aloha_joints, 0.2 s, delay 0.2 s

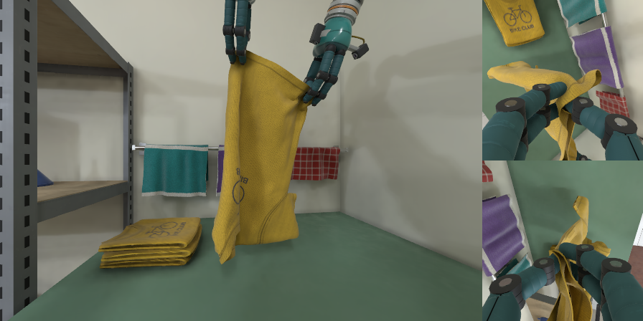R joints 112 67 -65 75 105 -94 -142, 553 -228 1261, 33 22 -92, -94 2 -33, 0, tips 0 -5 146, 12 4 147, -12 6 147. L joints 146 23 -99 48 -65 85 28, 549 -57 1341, 54 1 -84, 77 -40 50, 0, tips 0 7 146, 12 -4 148, -12 -3 147. Torso joints 483. Base. Head -8 0. Camera 197 -13 1112, 99 -14 0, -14 -99 0
[2.541, 0.409, -1.731, 0.830, -1.143, 1.488, 0.492, 0.00, 0.000, 0.007, 0.146, 0.012, -0.004, 0.148, -0.012, -0.003, 0.147, 1.956, 1.162, -1.134, 1.315, 1.826, -1.643, -2.483, 0.00, 0.000, -0.005, 0.146, 0.012, 0.004, 0.147, -0.012, 0.006, 0.147, 0.483, 0.000, 0.000, 0.000, -0.141, 0.000]

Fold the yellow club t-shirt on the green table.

[2.548, 0.406, -1.736, 0.814, -1.107, 1.512, 0.683, 0.00, 0.000, -0.017, 0.132, 0.012, 0.017, 0.137, -0.012, 0.016, 0.137, 2.045, 1.191, -1.142, 1.354, 1.746, -1.694, -2.472, 0.00, 0.000, 0.018, 0.132, 0.012, -0.015, 0.137, -0.012, -0.013, 0.137, 0.483, 0.000, 0.000, 0.000, -0.139, 0.000]
